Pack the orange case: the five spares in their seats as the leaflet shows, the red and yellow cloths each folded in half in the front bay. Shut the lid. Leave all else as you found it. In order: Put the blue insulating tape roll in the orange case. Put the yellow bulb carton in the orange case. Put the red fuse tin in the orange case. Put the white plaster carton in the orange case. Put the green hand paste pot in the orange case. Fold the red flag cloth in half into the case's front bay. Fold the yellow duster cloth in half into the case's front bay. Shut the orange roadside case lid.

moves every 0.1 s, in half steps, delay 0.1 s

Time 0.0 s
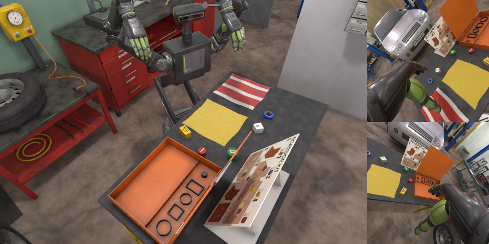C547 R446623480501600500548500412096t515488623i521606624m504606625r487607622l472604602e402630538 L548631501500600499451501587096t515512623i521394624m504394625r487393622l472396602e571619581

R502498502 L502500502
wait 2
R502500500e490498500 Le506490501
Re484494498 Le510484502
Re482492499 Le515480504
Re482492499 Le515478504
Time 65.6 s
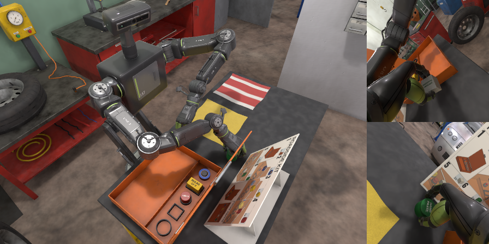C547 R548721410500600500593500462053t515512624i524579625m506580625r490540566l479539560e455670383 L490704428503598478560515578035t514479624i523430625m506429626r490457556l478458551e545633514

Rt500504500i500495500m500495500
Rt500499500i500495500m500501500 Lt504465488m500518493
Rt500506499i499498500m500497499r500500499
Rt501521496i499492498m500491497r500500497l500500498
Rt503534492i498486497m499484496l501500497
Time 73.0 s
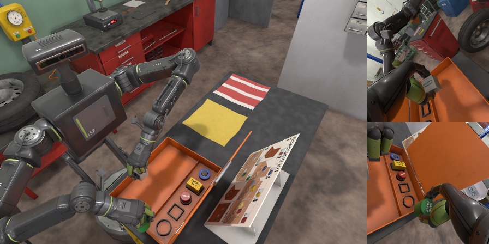C547 R452691322512599491599489506043t516517624i524573625m507576625r490543556l478542551e351657298 L447693366503598479562515577035t515480624i524430625m508430626r490457556l478458551e497626456

L573530447e511558478
L577534444e508562474
L577538444498502500500e503562469
L571538447
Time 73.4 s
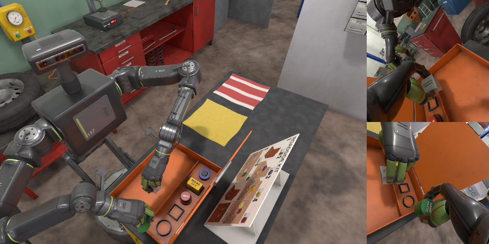C547 R452691322512599491599489506043t516517624i524573625m507576625r490543556l478542551e351656298 L462699355503598479562515577035t515480624i524430625m508430626r490457556l478458551e499638452

L568536451
L557532459
Rt502536489 L540522472
L524512484
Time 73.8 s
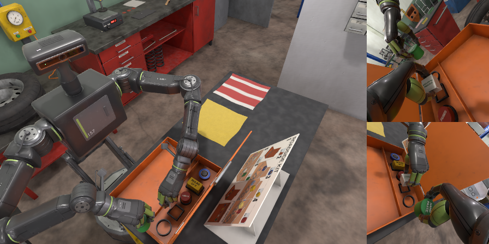C547 R452691322512599491599489506043t516517624i524573625m507576625r490543556l478542551e351657298 L476708344502598479563515576035t515480624i524430625m508430626r490457556l478458551e498650444

hold
hold
Lt505464488
hold
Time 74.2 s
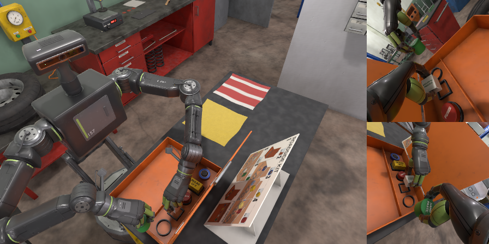C547 R452691322512599491599489506043t516517624i524573625m507576625r490543556l478542551e351657298 L479710342502598479563515576035t515480624i524430625m508430626r490457556l478458551e497653442

L500502502
L500510500498498500500
L500522498
L500532498498496500500e497516494
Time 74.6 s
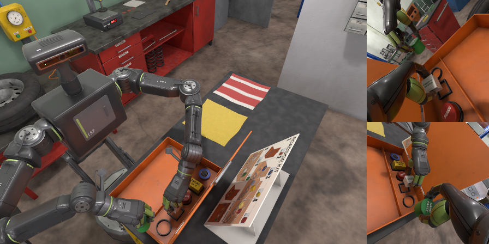C547 R452691322512599491599489506043t516517624i524573625m507576625r490543556l478542551e351657298 L479711341502598479562515577035t517480624i524430625m508430626r490457556l478458551e497653442

L498534498e497512490
L498526500500498498500e497512494
L498516502e497512496
L499510504e498510500
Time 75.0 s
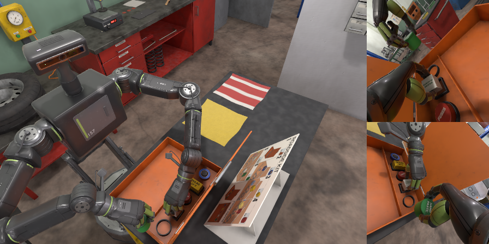C547 R452691322511599491599489506043t516517624i524573625m507576625r490543556l478542551e351657298 L479718341503598478561515578035t517480624i524430625m508430626r490457556l478458551e497656441

L499506506500500500500e499504496
L499504506502500502500
L499502506504500501500
L500500502508500501500
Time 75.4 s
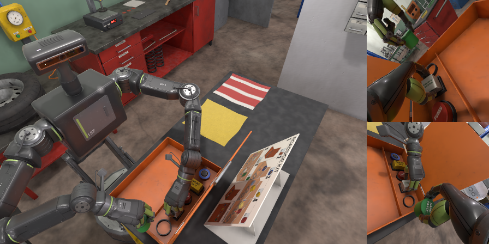C547 R452691322511599491599489506043t516517624i524573625m507576625r490543556l478542551e351657298 L479720341503598479561515578035t517480624i524430625m508430626r490457556l478458551e497657441

L500502500512500500500
L500504498516500502500
L499506496519500503500
L499506496519500503500t502464488
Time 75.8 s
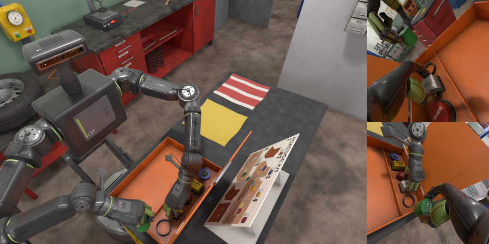C547 R452691322512599491599489506043t516517624i524573625m507576625r490543556l478542551e351657298 L479721341502599488561509579035t517480624i524430625m508430626r490457556l478458551e495656437

L499508496514500502500
L500510498510500500500
L500510500
Rt501536489 L500508500
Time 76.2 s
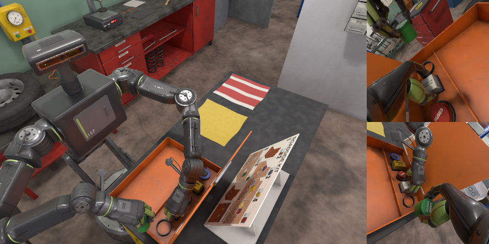C547 R452691322511599491599489506043t516517624i524573625m507576625r490543556l478542551e351657298 L479724340500600499561501580035t516480624i524430625m508430626r490457556l478458551e493656430

hold
L500506502
hold
hold
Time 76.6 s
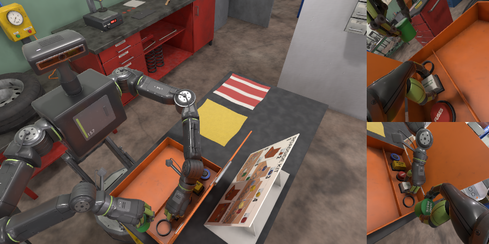C547 R452691322512599491599489506043t514517624i524573625m507576625r490543556l478542551e351657298 L479724340500600499561501580035t516480624i524430625m508430625r490457556l478458551e492657430

Lt502470491i498514496m498513495
Lt501488498i499505499m499505499
Lt500501500i500499500m500499500
Lt500503500i500497500m501497500
Lt500504500i500495500m501495500
Lt499505499i500491500m500489500r500501504l500500502
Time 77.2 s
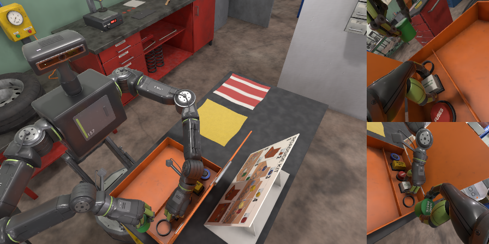C547 R452691322512599491599489506043t514517624i524573625m507576625r490543556l478542551e351657298 L480724340500600499561500580040t516484625i524428625m508430624r490457556l478458551e492657430

Rt504536489 Li500494500m499488501l501502505
Lt499501500m499487502r501503504l500501503
Lt500498500m499496501r500501505l501502505
L498490502m499502500r500501505
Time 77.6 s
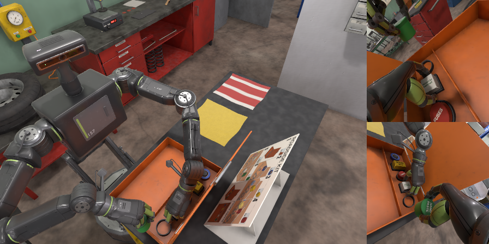C547 R452691322511599491599489506043t515517624i524573625m507576625r490543556l478542551e351657298 L480725340500600499561500580053t515488624i524421625m507418625r490460561l478460555e492657430

L499478504t500498500
L499460504m500503500r500500502l500500502
L499444504
L501428506r500500501e505458507
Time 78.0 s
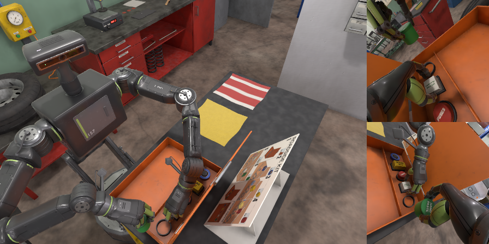C547 R452691322512599491599489506043t515517624i524573625m507576625r490543556l478542551e351657298 L479719340501600499561500580049t515485624i524421625m506421625r490460565l478461559e493655430

R500498502 L502418512e505450509
R509504505 L506412525e510450525
R520514509 L508412543e514454540
R537526515 L515422560e517458556
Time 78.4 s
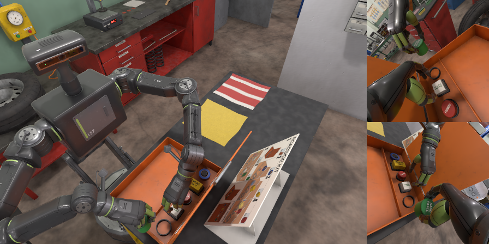C547 R453692322512599491599489506043t515517624i524573625m507576625r490543556l478542551e351657298 L480702343501600499560500580049t515485624i524421625m506421625r490460566l478461559e495645434

R549542519500500502500 L519442576e517466572
R554550520 L521466586
R553548518500500502500 L521482588
R541540514 L517494570
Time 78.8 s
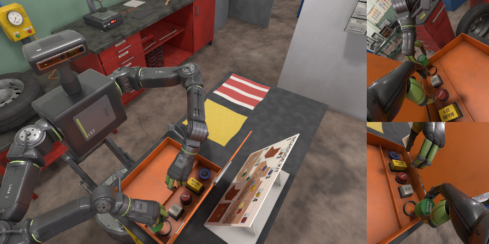C547 R464702326510599492599490507043t515517624i524573625m507576625r490543556l478542551e362661299 L484691359501600499560501580049t515485624i524421625m506421625r490460566l478461559e498638450

R526528510 L511496549
R511512504 L504498524
hold
hold
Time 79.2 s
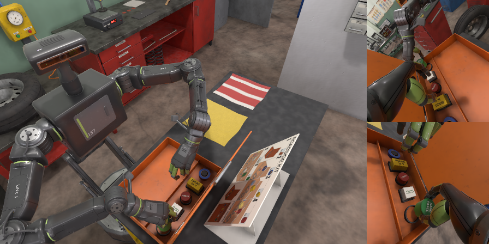C547 R469707328510599492599491507043t515517624i524573625m507576625r490543556l478542551e368665300 L487691368500600499560501580049t515485624i524421625m506421625r490460566l478461559e500638460

hold
L498498502
hold
R496502503
R496510503
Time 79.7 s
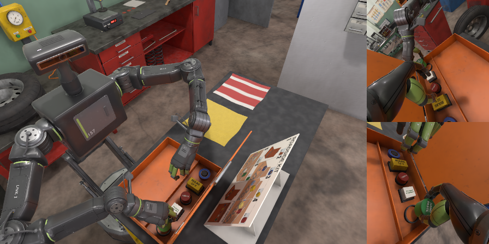C547 R469707327510599492599491507043t515517624i524573625m507576625r490543556l478542551e368665300 L487691368500600499560501580049t515485624i524421625m506421625r490460566l478461559e500638460

R494520503
R492530503500500502500
R490534503
R494528503
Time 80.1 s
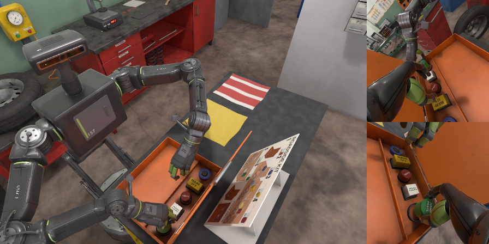C547 R468713328509599492599492506043t515517624i524573625m507576625r490543556l478542551e367667301 L487691368500600499560501580049t515485624i524421625m506421625r490460566l478461559e500638460

R496518503
R499512504
R498506502
R496502503502500502500
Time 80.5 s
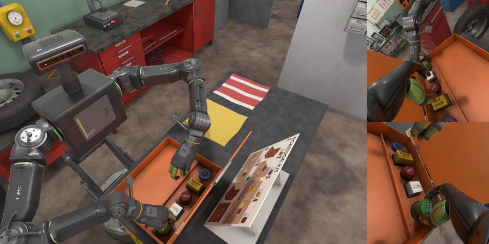C547 R467717328509599492599492507043t515517624i524573625m507576625r490543556l478542551e367669301 L487691368500600499560501580049t515485624i524421625m506421625r490460566l478461559e500638460

R496502503503500504500
R498502500503500506500
R500500500505500505500
R502500500505500507500
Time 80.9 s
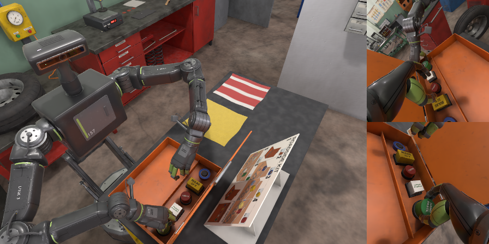C547 R467718328506600495600494506043t515517624i524573625m507576625r490543556l478542551e367669301 L487691368500600499560501580049t515485624i524421625m506421625r490460566l478461559e500638460

R502502500507500509500
R504504499508500511500
R502506500505500509500
R500508500503500506500
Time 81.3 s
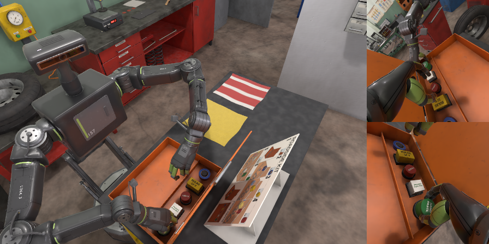C547 R468719328499600500600501506043t515517624i524573625m507576625r490543556l478542551e370669302 L487691368500600499560501580049t515485624i524421625m506421625r490460566l478461559e500638460

R500510500502500502500
R500510500
R500512500
hold
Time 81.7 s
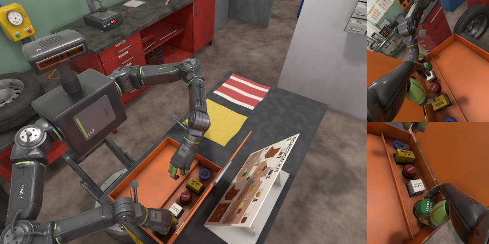C547 R468720328498600501600502506043t515517624i524573625m507576625r490543556l478542551e371669302 L486691368500600499560501580049t515485624i524421625m506421625r490460566l478461559e500638460

hold
R498512500t503530492i498487497m499486496
Rt501512498i499495499m500494499
Rt500499500i500501500m500501500
Rt500498500i500503500m500503500
Rt500497500i500505500m500505500
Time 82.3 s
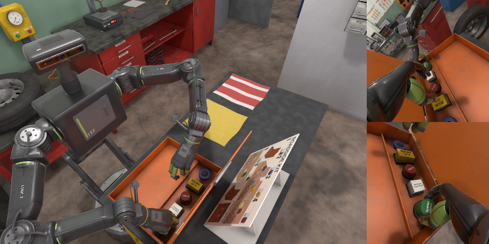C547 R468721328498600501600502507046t516513624i524573625m507576625r490543556l478542551e371669302 L487691368500600499560501580049t515485624i524421625m506421625r490460566l478461559e500638460

Rt500493500i500511500m500510500r500499502l500499501
R496496503500500500500t500495500i500509500m500506500r500498506l501498505
R496496503t500498500i500505500m500502500r500498504l500499504
Rt500502500r500497504l500499503 Lt500505500i500495500m500495500
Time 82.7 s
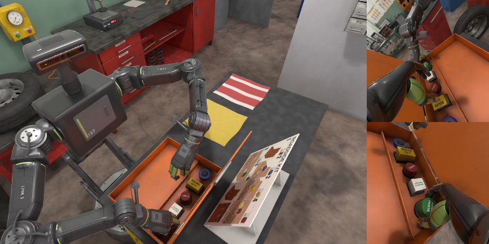C547 R468722328497600501600503506061t515508624i524584625m507584625r490541560l478540554e371670302 L487691368500600499560501580049t515485624i524421625m506421625r490460566l478461559e500638460

R500490500r500498504l501498503 L501500504500496500500t500514500i500486500m500485500
R500480500 L501500508500490500500
R498464502l501499502 L504502512500480500500t500509500
R498450502r500501502l500500501 L502502516500474500500i500497500e498482525
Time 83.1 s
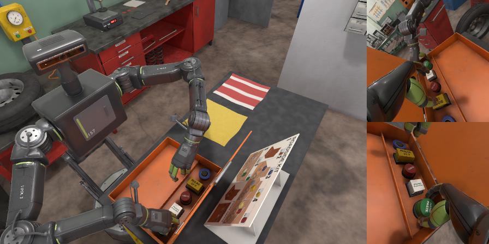C547 R468719327497600501600503506059t516510624i524584625m507583625r490539564l479538558e371669302 L487691369500600499556500583075t515498624i524408625m506408625r490460566l478461559e500638461

R496438503500502500500l500501501 L505504519500468500500
R494434503500506500500t499495500i500504500m500505500 L505504519500464500500
R486436502500514500500t499490500i500510500m500510500l500501501 L505506519500464500500
R480444503498522498500 L505504519502466500500
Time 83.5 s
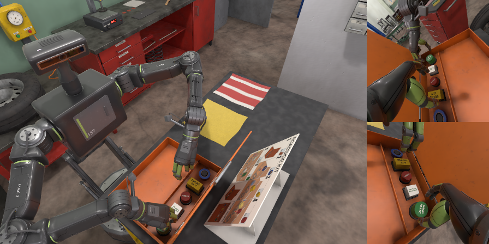C547 R467707328497600501600503503064t515508624i524586625m507586625r490540566l479539559e371664301 L488693372500600499534501594078t515500624i524406625m506406625r490460566l478461559e499634468

R470456502498528498500t500495500 L505504519502464500500
R464468503498532498500 L505504519500464500500
R458482504498534500500 L505506519500464500500e492476517
R454490505500536500500 L507506519500464500500e492474513
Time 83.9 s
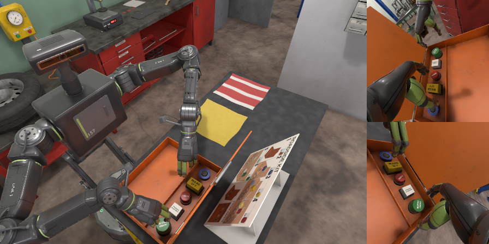C547 R460699328499600500598501481078t515500624i524593625m507593625r490540566l478539559e368660299 L490694376500600500509500600078t515500624i524406625m506406625r490460566l478461559e498630473

R454496505500534498500 L507506519500464500500
R456498505498530498500 L505508519502464500500
R466498503498522500500 L505508519502462500500
R476498504500514502500 L505508519502462500500
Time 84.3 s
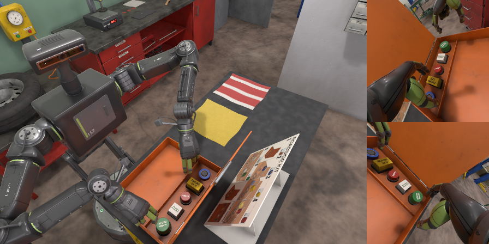C547 R451698329501600500591499459078t515500624i524593625m507593625r490540566l478539559e363659299 L491696380500600500482500598078t515500624i524406625m506406625r490460566l478461559e496626476

R488500502500508502500 L505506518500464500500
L505506518500464500500
R498498502 L505508519500464500500e498496498
L505508518500464500500e499498496
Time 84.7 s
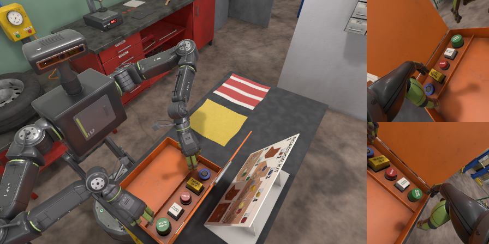C547 R449698329500600500589500454078t515500624i524593625m507593625r490540566l478539559e362659299 L493698384500600500456500590078t515500624i524406625m506406625r490460566l478461559e496626478

L505506518500466500500
L504506516502470500500
L504504514502476500500
L501502508500484500500
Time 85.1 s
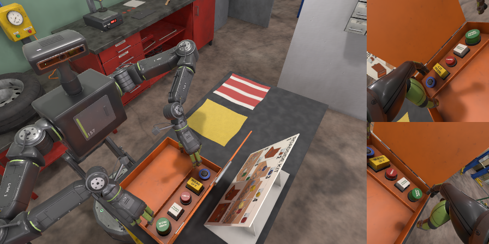C547 R449698329500600500589500454078t515500624i524593625m507593625r490540566l478539559e362659299 L494700387500600500436499577078t515500624i524406625m506406625r490460566l478461559e496626477

L499500504500492500500
hold
hold
hold
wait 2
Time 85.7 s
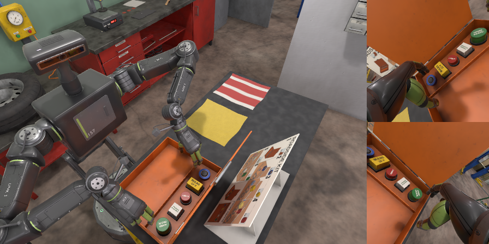C547 R449698329500600500589500454078t515500624i524593625m507593625r490540566l478539559e362659299 L494700388499600500432499573078t515500624i524406625m506406625r490460566l478461559e496626477

R498500500
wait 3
Lm500501500
Lt500503500i498497500m499511499
Lt500507500i495492500m498535484
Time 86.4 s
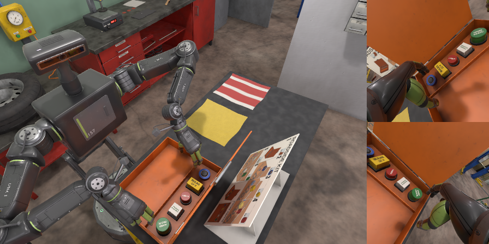C547 R449698329500600500589500454078t515500624i524593625m507593625r490540566l478539559e362659299 L494700388499600500432499573078t515500624i524406625m506407625r490460566l478461559e496626477

Lt500510499i493490499m499543465
Lt500509499i493492499m501534454
Li496496499
hold
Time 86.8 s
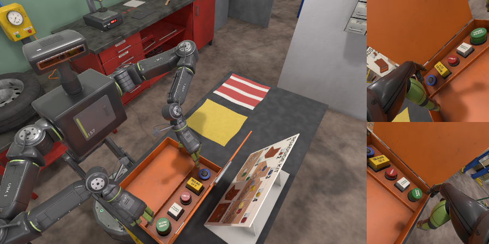C547 R449698329500600500589500454078t515500624i524593625m507593625r490540566l478539559e362659299 L494700388499600500432499573071t515511623i516395624m505454584r490460566l478461559e496626477

Lm501501495
hold
Ri499500500 Lm500500499
Rt500497500i497503500m499487498
Rt500493500i495508500m498466485
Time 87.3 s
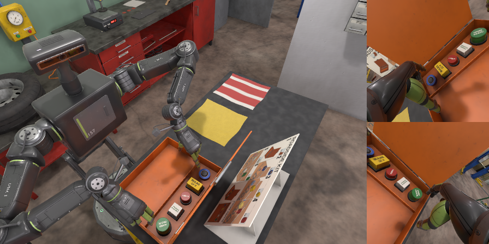C547 R449698329500600500589500454078t515500624i524594625m507593625r490540566l478539559e362659299 L494700388499600500432499573072t515512623i515394624m506456575r490460566l478461559e496626477

Rt500490499i493509499m499457466
Rt500491498i494508498m501467456
Rm501485467
hold
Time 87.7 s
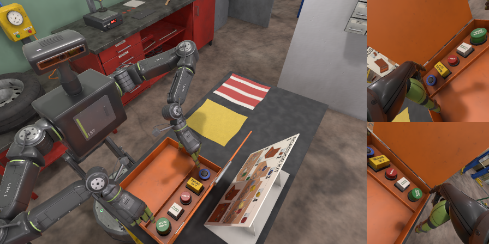C547 R449698329500600500589500454070t515490623i516604624m506546584r490540566l478539559e362659299 L494700388499600500432499573072t515512623i515394624m506456575r490460566l478461559e496626477

Rm500499494
hold
hold
hold
B500504500
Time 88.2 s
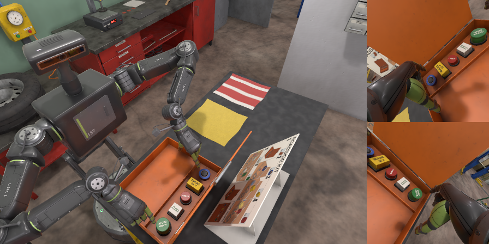C547 R449698329500600500589500454072t515488623i515605623m506544574r490540566l478539559e362659299 L494700388499600500432499573072t515512623i515394624m506456575r490460566l478461559e496626477

B499509500
B498514500
R501496506 B498519500
B498524500
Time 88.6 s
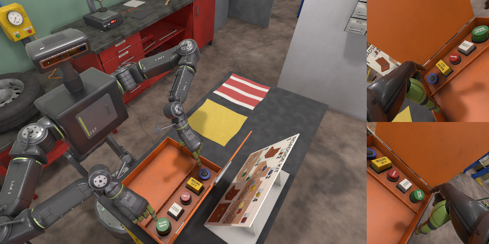C547 R451698332500600500589500454072t515488623i515605623m506544574r490540566l478539559e363659301 L496700391499600501432499573072t515512623i515394624m506456575r490460566l478461559e498626479

B497528500
B497533500
B496538500
B496542500
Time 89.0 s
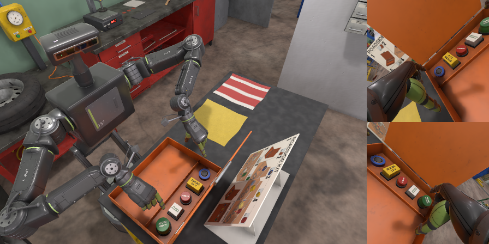C547 R458698343500600500589500454072t515488623i515605623m506544574r490540566l478539559e370659312 L503700402500600501432499573072t515512623i515394624m506456575r490460566l478461559e504626490

B495546500
B495550500
B495553500
B495556500
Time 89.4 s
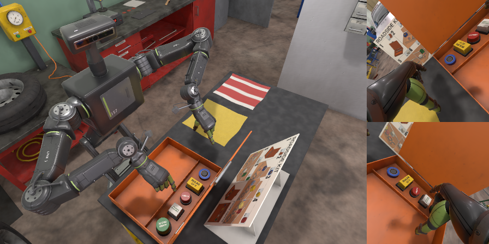C547 R469698361500600500589500454072t515488623i515605623m506544574r490540566l478539559e380659328 L514700420499600500432499573072t515512623i515394624m506456575r490460566l478461559e514626506

B494560500
B494562500
B494564500
B493567500
